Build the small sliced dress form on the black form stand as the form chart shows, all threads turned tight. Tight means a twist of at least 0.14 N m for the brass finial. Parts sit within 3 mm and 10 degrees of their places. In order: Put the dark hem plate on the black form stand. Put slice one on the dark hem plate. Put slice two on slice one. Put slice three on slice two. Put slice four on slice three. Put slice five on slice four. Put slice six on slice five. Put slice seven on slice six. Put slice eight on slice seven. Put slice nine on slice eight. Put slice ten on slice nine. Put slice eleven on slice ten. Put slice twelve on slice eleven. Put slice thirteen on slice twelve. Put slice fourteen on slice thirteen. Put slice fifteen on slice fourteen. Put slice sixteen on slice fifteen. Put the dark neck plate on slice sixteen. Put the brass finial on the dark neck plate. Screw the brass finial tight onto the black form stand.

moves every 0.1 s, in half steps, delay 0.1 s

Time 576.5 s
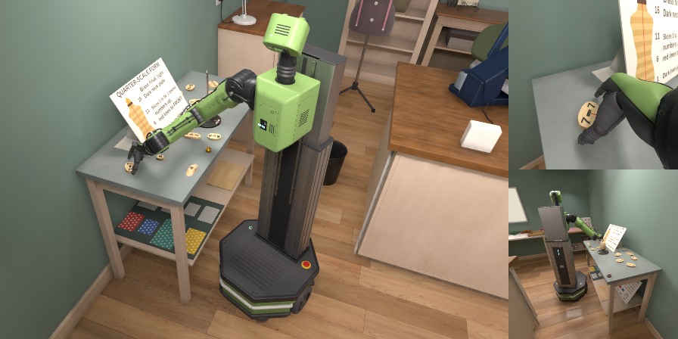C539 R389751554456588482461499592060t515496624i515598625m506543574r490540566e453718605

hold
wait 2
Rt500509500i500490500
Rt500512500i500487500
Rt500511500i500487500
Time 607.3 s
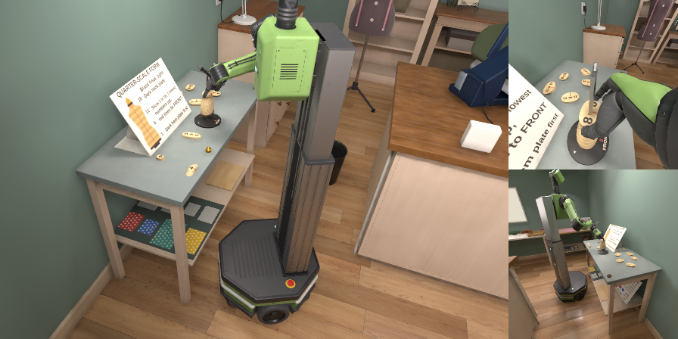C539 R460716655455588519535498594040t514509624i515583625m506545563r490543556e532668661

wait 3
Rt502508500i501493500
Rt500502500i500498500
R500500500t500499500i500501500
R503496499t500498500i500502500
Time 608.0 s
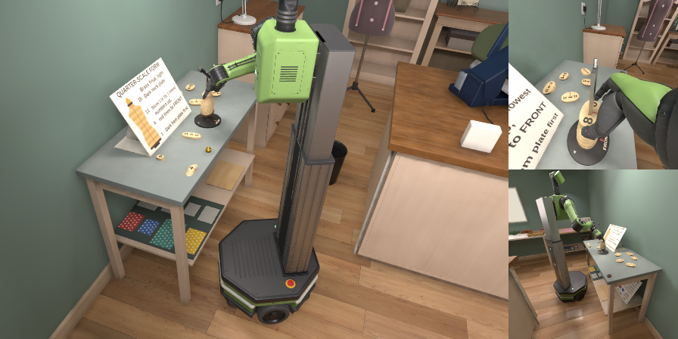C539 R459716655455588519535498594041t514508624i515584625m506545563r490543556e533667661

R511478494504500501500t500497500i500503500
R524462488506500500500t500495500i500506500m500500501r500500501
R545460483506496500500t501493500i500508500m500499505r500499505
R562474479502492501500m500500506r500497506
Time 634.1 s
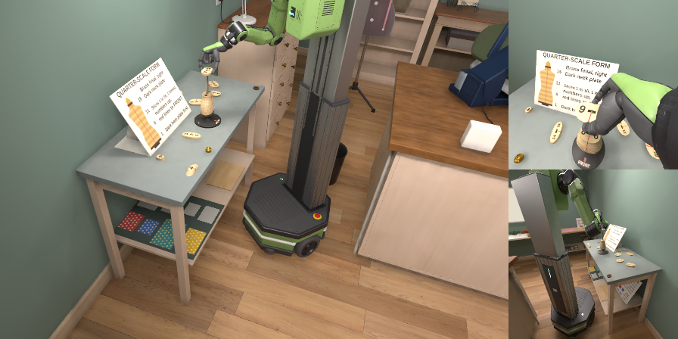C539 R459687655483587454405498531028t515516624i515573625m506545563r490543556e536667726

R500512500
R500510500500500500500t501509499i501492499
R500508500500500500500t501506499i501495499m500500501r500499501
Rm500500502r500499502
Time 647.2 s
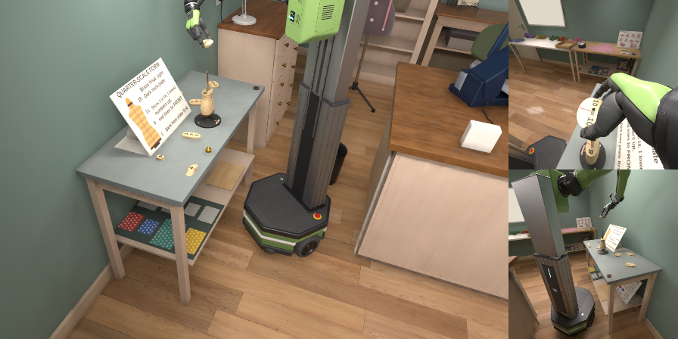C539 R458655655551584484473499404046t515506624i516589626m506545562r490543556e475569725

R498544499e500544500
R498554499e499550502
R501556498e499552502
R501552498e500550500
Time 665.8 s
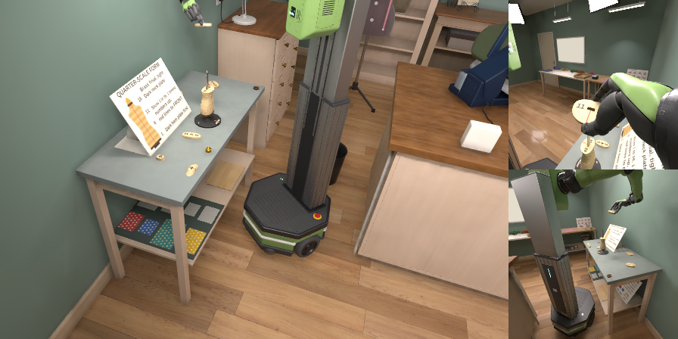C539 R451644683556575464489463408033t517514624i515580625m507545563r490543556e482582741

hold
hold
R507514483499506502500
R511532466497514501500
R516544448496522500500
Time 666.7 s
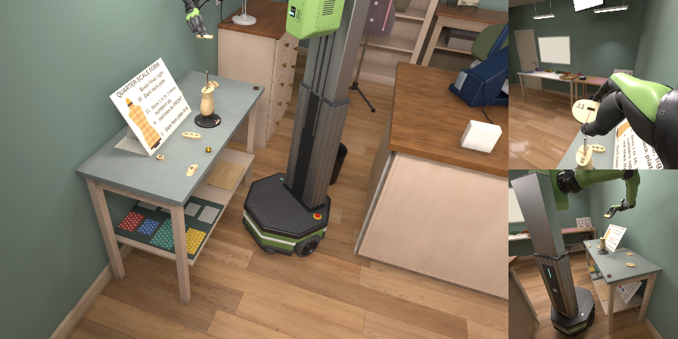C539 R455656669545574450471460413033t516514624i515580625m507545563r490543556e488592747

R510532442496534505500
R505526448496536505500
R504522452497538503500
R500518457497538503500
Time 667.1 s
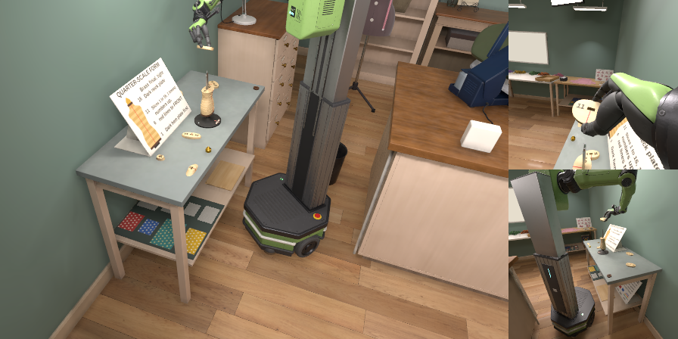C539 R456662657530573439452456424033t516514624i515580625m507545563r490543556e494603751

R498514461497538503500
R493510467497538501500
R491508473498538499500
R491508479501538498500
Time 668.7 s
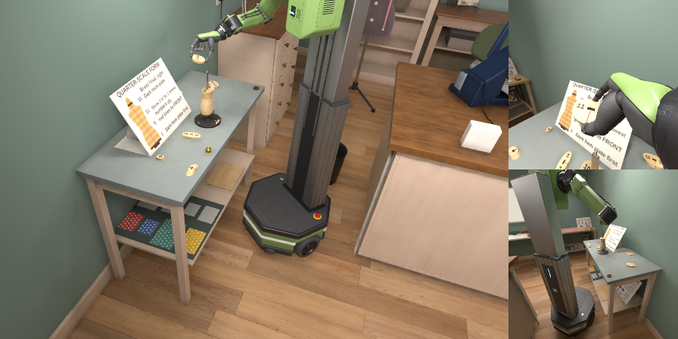C539 R451672651474578443404472505033t516514624i515580625m507545563r490543556e525652741

R521526517506530479500
R527530515505528476500
R529530513506526474500
R527526508504520478500
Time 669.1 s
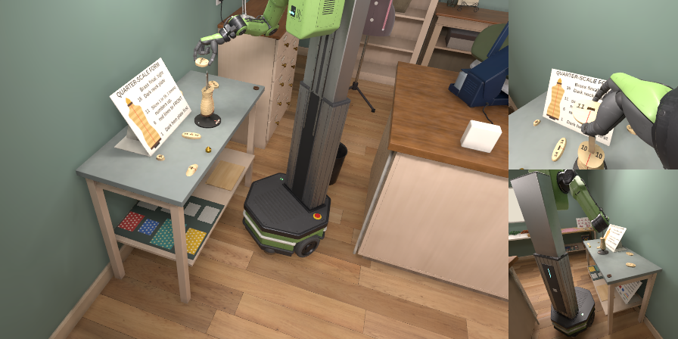C539 R456677655477584452404487524033t516514624i515580625m507545563r490543556e531662731

R520520504504514484500
R513514501502508490500
hold
Rt499512499
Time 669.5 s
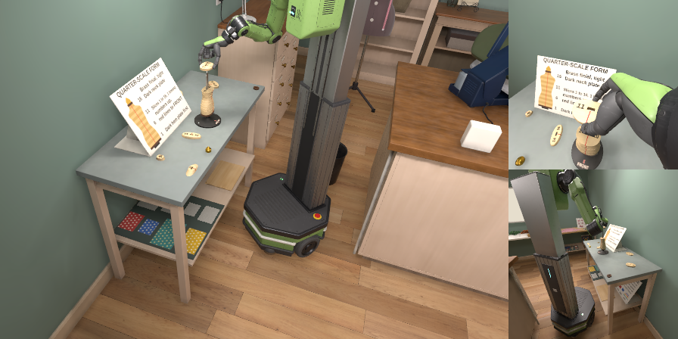C539 R460681656481587455406497533033t516514624i515580625m507545563r490543556e534665726

hold
hold
R501504498502498501500
R501508498502496501500
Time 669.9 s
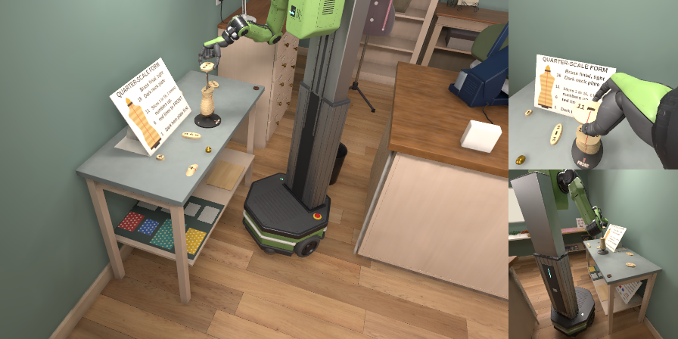C539 R460681656482587455405497532033t515514624i515580625m507545563r490543556e534666726

R501512498
R500512500
R500510500
R502508501500500500500
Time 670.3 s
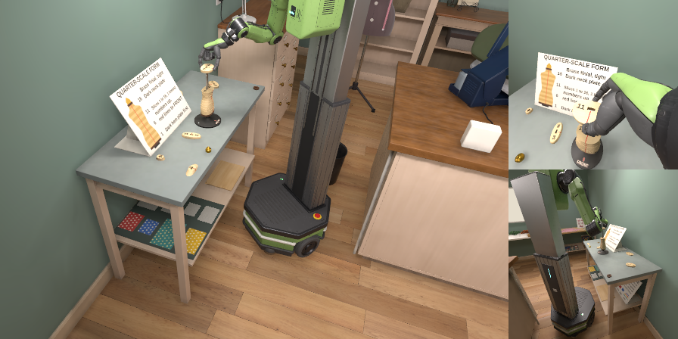C539 R460684655483588455405497531033t515514624i515580625m507545563r490543556e535665726

R502508501
R500508500t502512499
R500510500500500500500
R500510500
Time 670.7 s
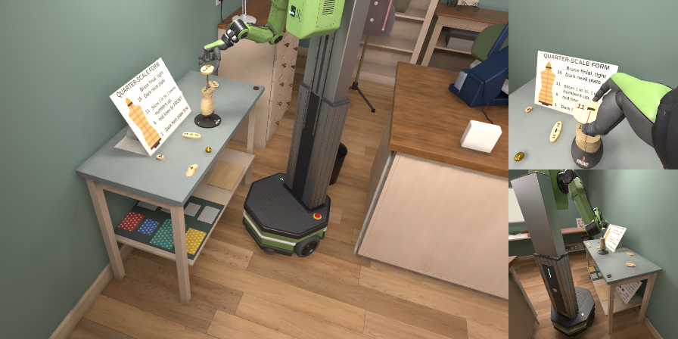C539 R460685656483588455405497530034t516513625i515579625m507545563r490543556e536665727

R500512500499500497500
R498510499
R498510499
R500510500
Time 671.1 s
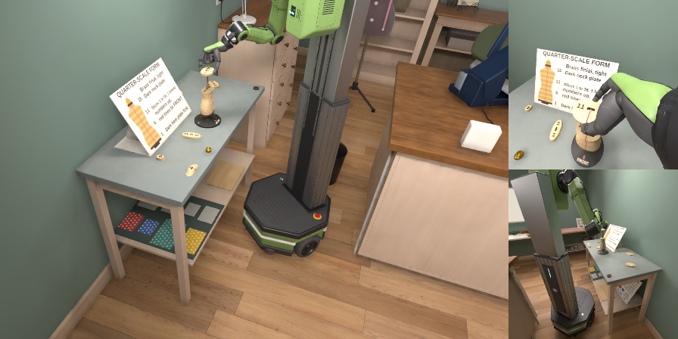C539 R460688656484588455405498530034t516513625i515579625m507545563r490543556e537666726

R500510500
R500510500
hold
hold
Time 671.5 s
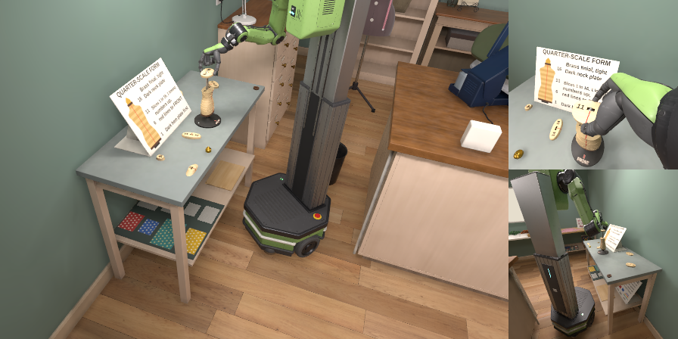C539 R460690656484588454405499530034t517513625i515579625m507545563r490543556e538666726

hold
R498504499
R498516499e499518497
R500532500e498536499
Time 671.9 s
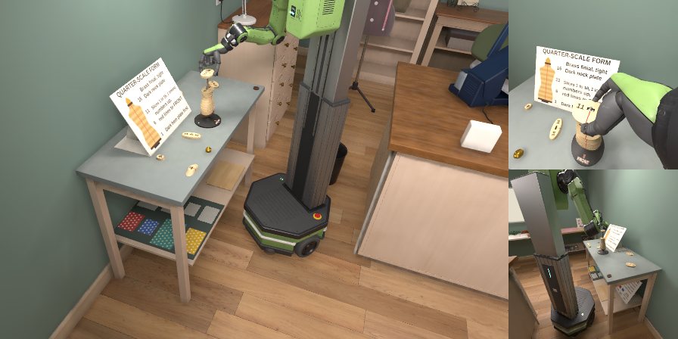C539 R460690656485588454405499530034t517513625i515579625m507545563r490543556e538667726

R500548500e500548500
R500556500e503548497
R500558500e505548498
R500554500e503548499
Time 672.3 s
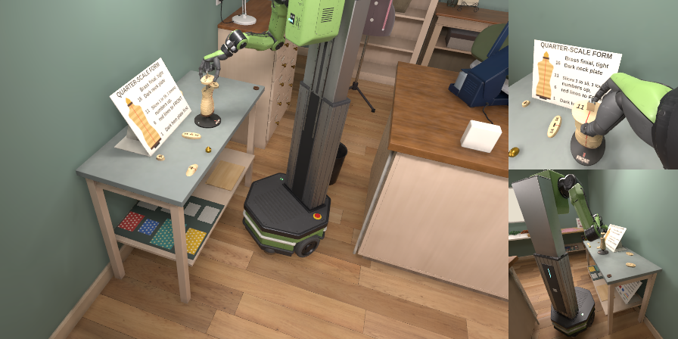C539 R460700656485588454405499530034t517513625i515579625m507545563r490543556e538677726

R501542498e498546499
R501526498t499513499e496538499
Re496518499
R500500500
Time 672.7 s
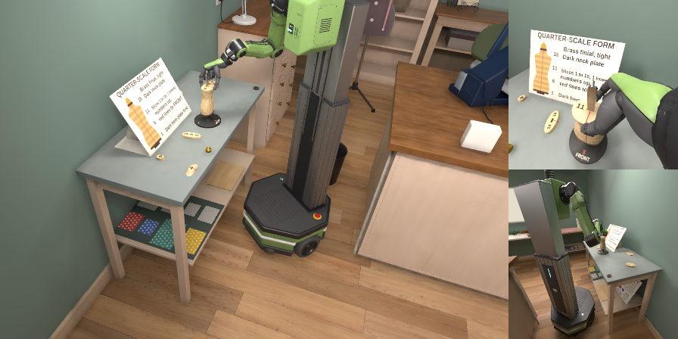C539 R460708656484588454405499530034t516513625i515579625m507545563r490543556e538685726

R500498500500500500500
hold
hold
Rt500507499i500494499
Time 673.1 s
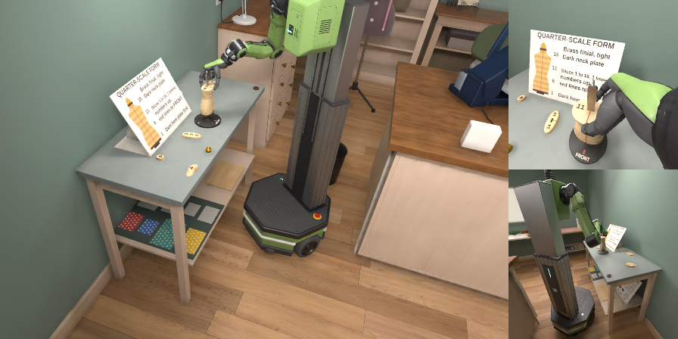C539 R460708656484588454405499530034t516513625i515579625m507545563r490543556e538684726

Rt500501500i500499500
Rt500499500i500501500
R501496503t500497500i500503500
R504476512501502503500t500497500i500504500
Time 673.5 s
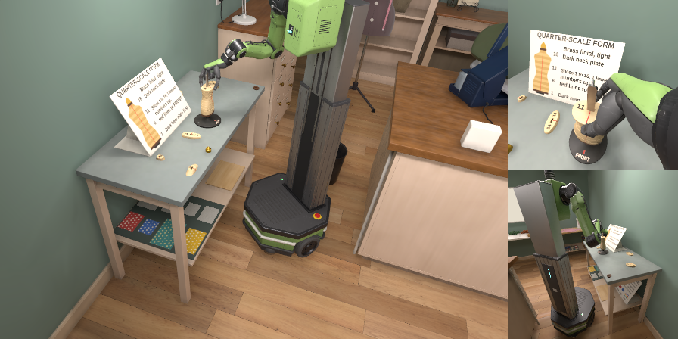C539 R460707656484588454405499530037t516511625i515581625m507545563r490543556e538684726

R510460525503502503500t500494500i500507500m500499502r500499502
R513468548510502502500t500487500i500514500m500499506r500499505
R513492565513502499500t500480499i501517500r500497506
R501524575515500495500i501515498m500500506r500498506
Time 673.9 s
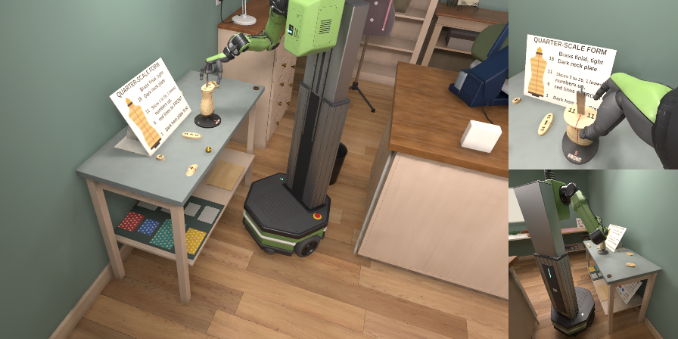C539 R462702665482590460405495532058t515497625i515596626m507543568r490541560e531672741

R486548574513502494500i500509498m500500505r500499505
R459560568508508497500m500500504r500500504
R437558557502514501500m500500503
R423554549497520503500
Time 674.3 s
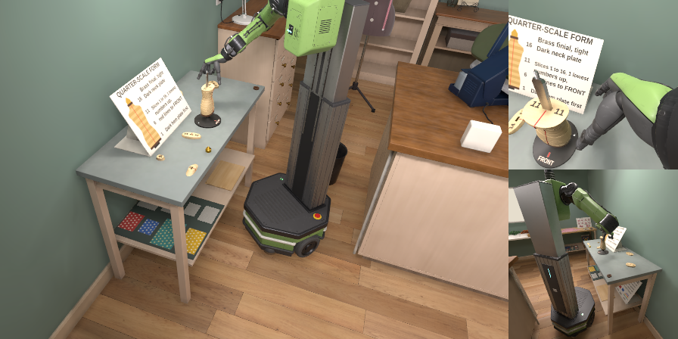C539 R455713679482592466407496536069t515489623i515603625m506543573r490540566e524658750

R416550545492524503500
R411550541490526505500
R413548535487526506500
R426540529490522505500
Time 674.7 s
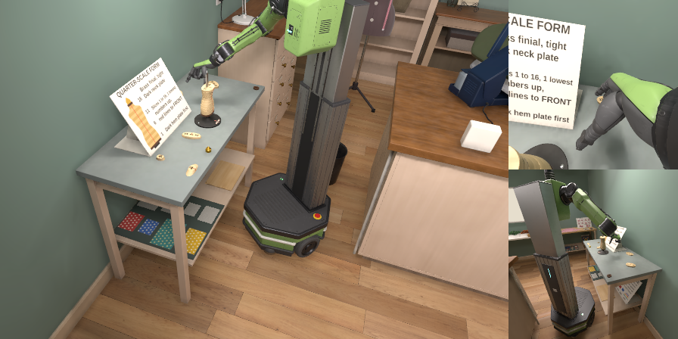C539 R437724688473589463415496552070t515488623i515603625m506543574r490540566e523666744

R446528522492514503500
R471512514
hold
R497498501500502500500
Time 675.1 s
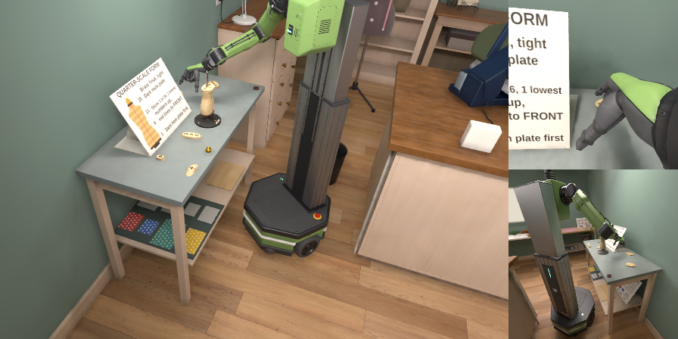C539 R430728691470587462418497557070t515488623i515603625m506543574r490540566e522670741

hold
R498498499500500500500
R500498500
hold
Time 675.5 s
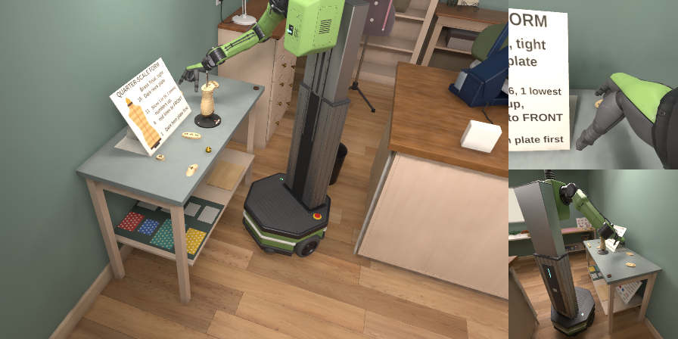C539 R430727691469587462418497558070t515488623i515603625m506543574r490540566e522670740

hold
B500500499
B500500492
B500500478
B500500461
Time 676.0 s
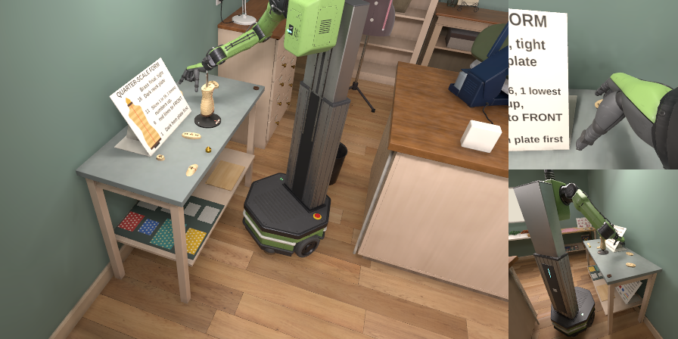C539 R430727692469587462419497559070t515488623i515603625m506543574r490540566e524670742

R501500503 B500500446
B500500435
R501500503 B500500428
B500500425
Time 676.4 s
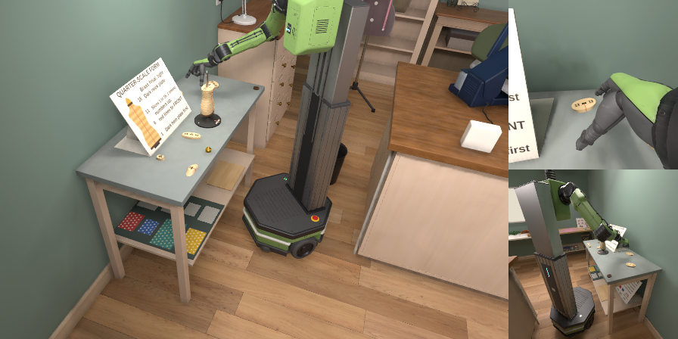C539 R439728716463587468429497571070t515488623i515603625m506543574r490540566e540670750

B500500425
R500498500 B500500430
B500500438
B500500449
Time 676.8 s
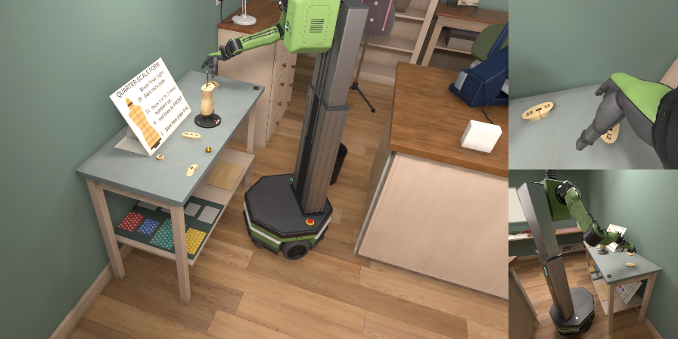C539 R455727743457587476446497584070t515488623i515603625m506543574r490540566e560669756

B500500463
R499500497 B500500478
R497500497
hold
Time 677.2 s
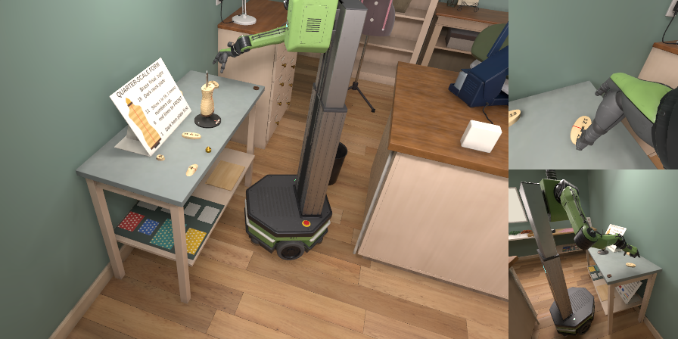C539 R464727755455587480454497589070t515488623i515603625m506543574r490540566e568670757

hold
hold
hold
hold
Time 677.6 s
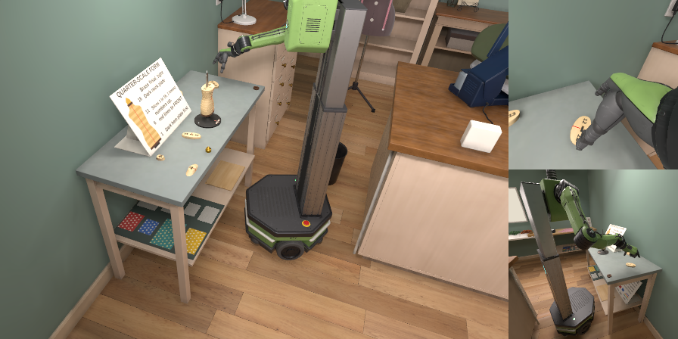C539 R464727754455587480454497589070t515488623i515603625m506543574r490540566e568670756

hold
R500506500e500506500
R500520500e500520500
R500538500e501538498
R500550500e500548496
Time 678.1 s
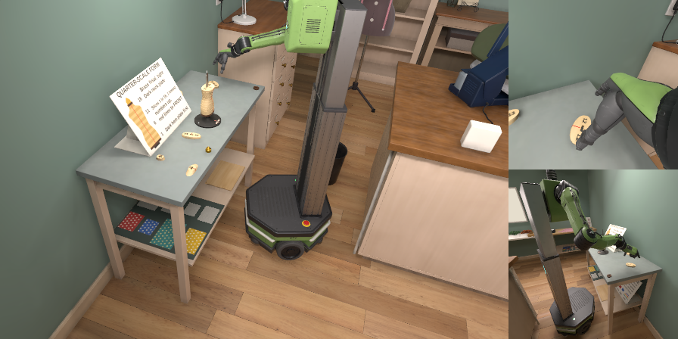C539 R464730754455587480454497589070t515488623i515603625m506543574r490540566e568674756

R501554498e500552496
R501548498e501548498
R501538498e500540504
R500520500e500524506
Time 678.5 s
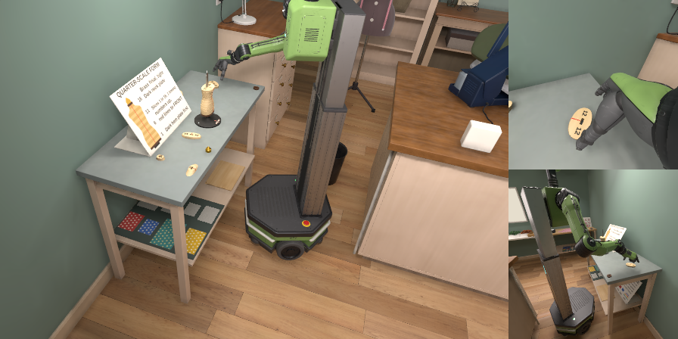C539 R463741754455587480454497589070t515488623i515603625m506543574r490540566e568684756

hold
hold
hold
hold
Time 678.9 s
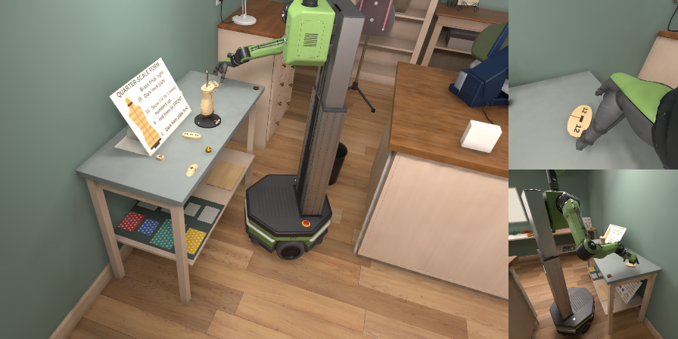C539 R464742754455587480454497589070t515488623i515603625m506543574r490540566e568685756

hold
hold
hold
R494510498
R487520495
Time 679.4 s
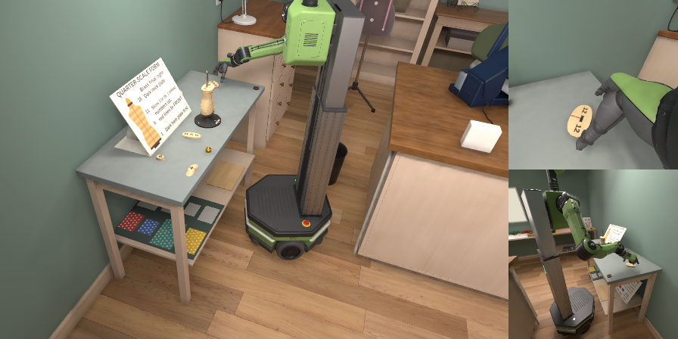C539 R463743754455587480454497589070t515488623i515603625m506543574r490540566e568685756

R480532490499500497500
R477540487499498497500
R481538488498498499500
R486528492498500499500
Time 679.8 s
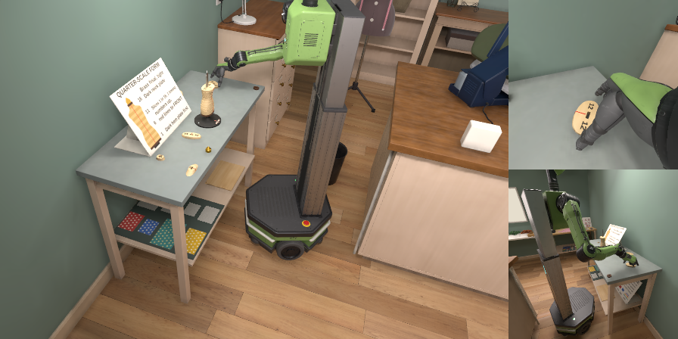C539 R459750752457588478453499588070t515488623i515603625m506543574r490540566e564693748

R493514495498500499500
hold
R500500500
hold
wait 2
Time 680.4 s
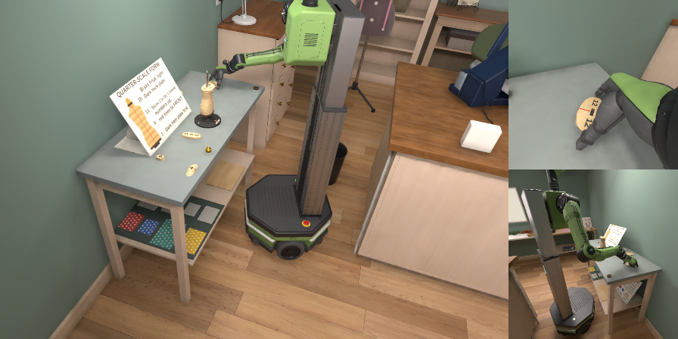C539 R458752751457588478453499588070t515488623i515603625m506543574r490540566e563695746

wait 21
Rt500509501i500495501
Rt500516501i500488501
Ri500489500
Rt499511500
Rt500502500i500503500
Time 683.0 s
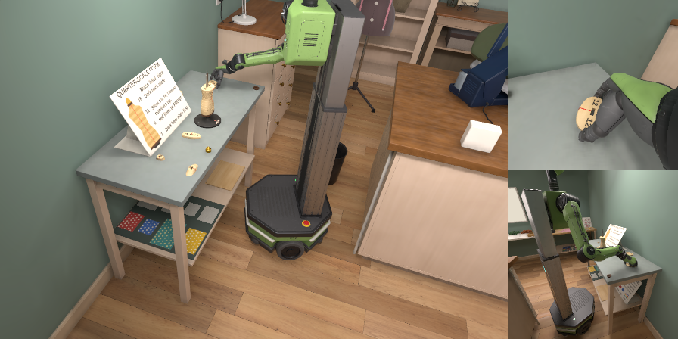C539 R458752751457588478453499588052t515501624i515593625m506543574r490540566e563695746

Rt500505501i500497502m500500498r500501498
Rt501508501i501490503m500500497r500500497
Ri500489502m500500497r500500497
R500492500t500510501i500488501m500500497r500500497
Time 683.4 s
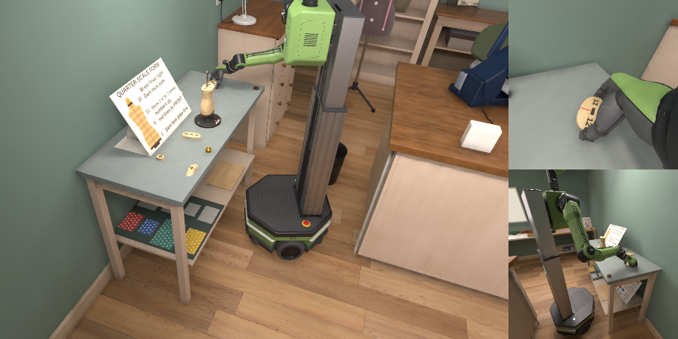C539 R458752751457588478453499588052t515502625i515594627m507543571r490540563e563695746

R500470500501500503500i500489500m500500497r500500497
R502448501505498504500t500512500i500491500m500500497r500500497
R504438506509486510500m500500497r500500497
R505440508509474514500
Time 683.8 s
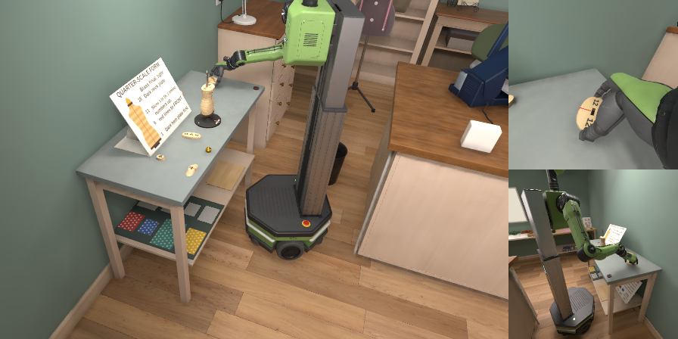C539 R458743752455587479450495586051t515503625i515594626m507544568r490540559e565689752

R503446503507466516500t501510500i501490501m500500497r500501498
R500454496506464513500
R496456488505462510500t501511500i501487501m500500497r500501498
R495456481505462510500
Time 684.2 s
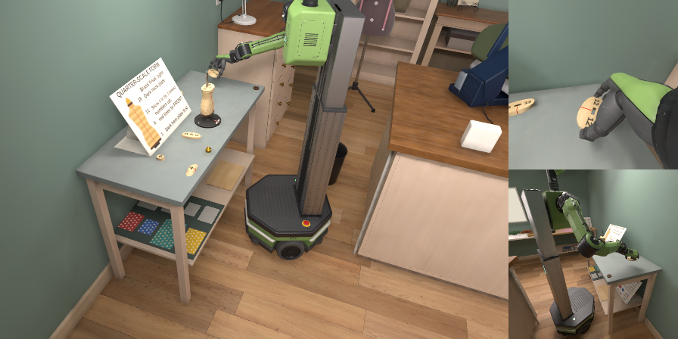C539 R458733751453583471431485571050t516504624i515593626m507544565r490541557e567674764

R494456476503462508500
R496458473502462507500m500501499r500502499
R495460468500462506500
R497460464499462504500
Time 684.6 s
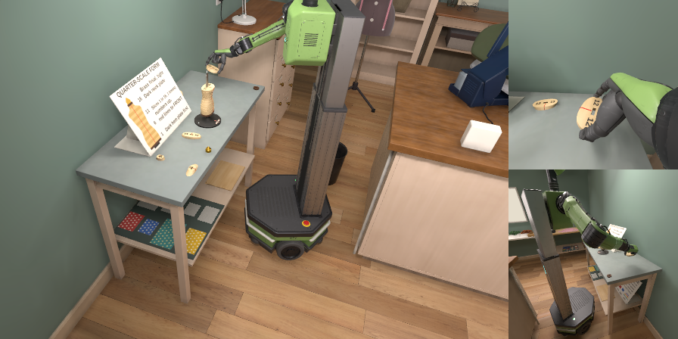C539 R458724745458581460415480549051t516503624i515593626m507544563r490543556e563661772

R498460461499462502500
R499460459499460502500
R501460458497460501500
R503458458498462499500
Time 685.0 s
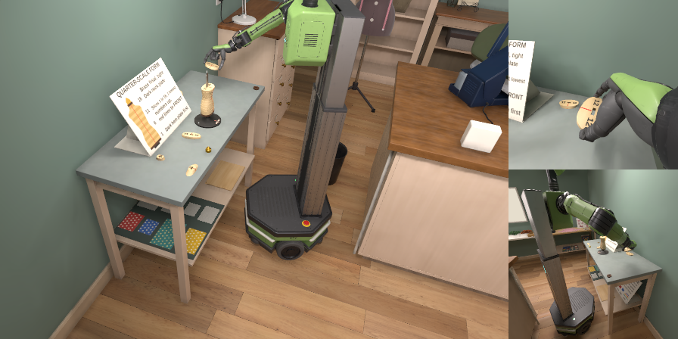C539 R458716736470581449405479524051t516503624i515593626m507545563r490544555e556647777

R506458457498462499500
R507458455499462497500
R508458456499460497500
R508458458499460497500
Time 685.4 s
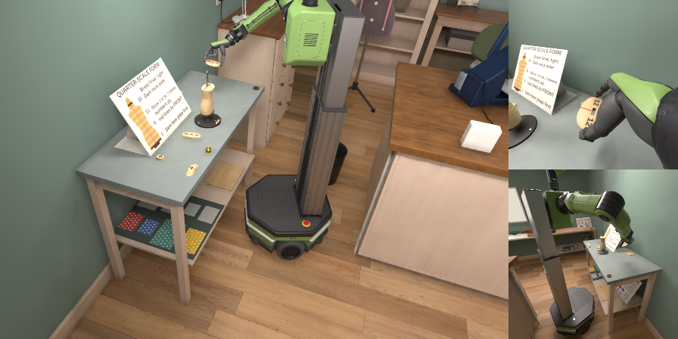C539 R460707727486581443402481497051t516503624i515593626m507545563r490544555e547634778

R510456459501462496500
R511456459502462494500
R513452460502462494500
R514452463502462494500
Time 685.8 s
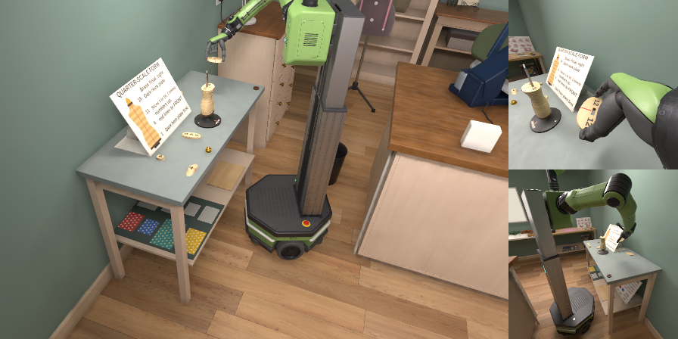C539 R463698719505581442406484470051t516503624i515593626m507545563r490544555e537621777

R516448465503462493500
R517446468505462493500
R516444470507464492500
R515446472507466492500
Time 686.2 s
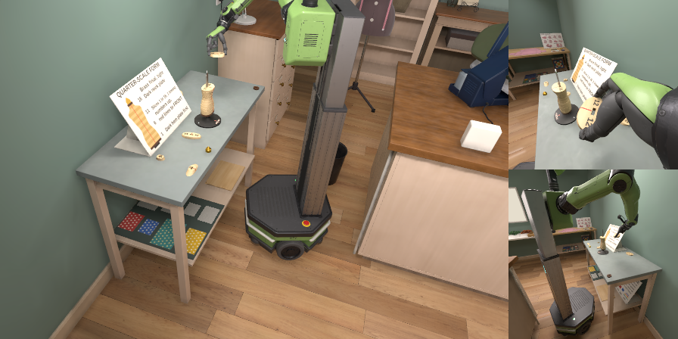C539 R467688712524583449417490446051t516503624i515593626m507545563r490544555e527607771

R513454477507470494500
R510466485504478495500
R505480493
hold
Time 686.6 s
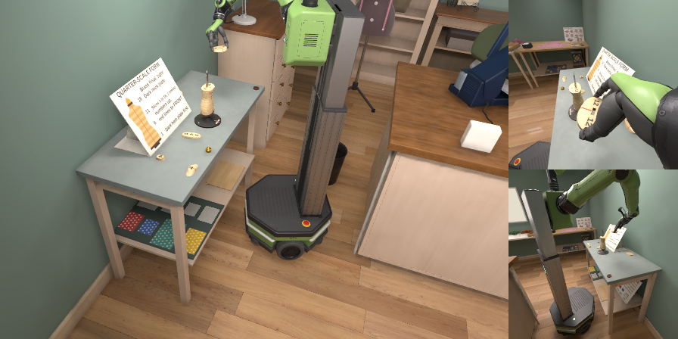C539 R469680709534584457426495433051t516503624i515593626m507545563r490544555e523598766

hold
hold
R500500500
R500494500e500492500
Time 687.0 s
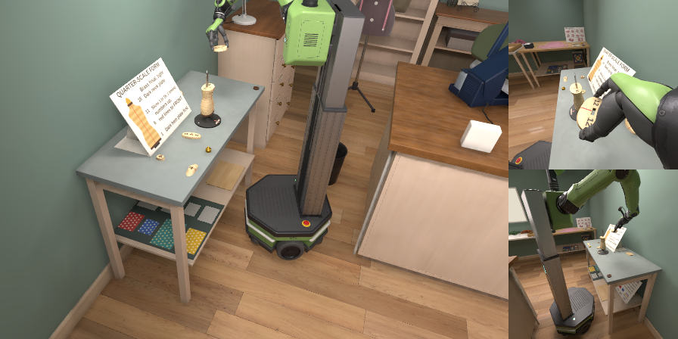C539 R469680709534583457426495433051t516503624i515593626m507545563r490544555e523598766

R500486500e500486500
R500486500e500484500
hold
hold
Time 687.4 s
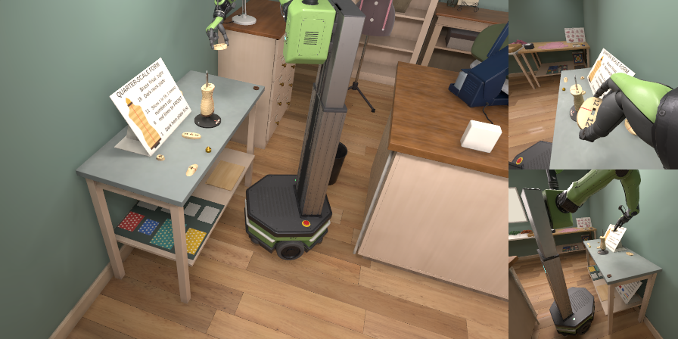C539 R469678709534583457426495433051t516503624i515593626m507545563r490544555e523596766

hold
hold
hold
B500500507
B500500520
